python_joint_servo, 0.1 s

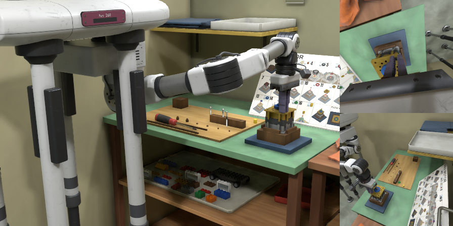R joints 90 104 -82 92 -76 97 -81, 632 -357 920, 0 0 -100, -100 8 0, 8. Torso joints 521. Base. Camera -696 -983 1309, 73 62 -27, 64 -77 -2
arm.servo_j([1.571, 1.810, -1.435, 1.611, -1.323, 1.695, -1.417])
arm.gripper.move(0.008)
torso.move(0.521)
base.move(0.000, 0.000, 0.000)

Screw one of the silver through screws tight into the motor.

arm.servo_j([1.573, 1.846, -1.468, 1.606, -1.288, 1.662, -0.920])
arm.gripper.move(0.000)
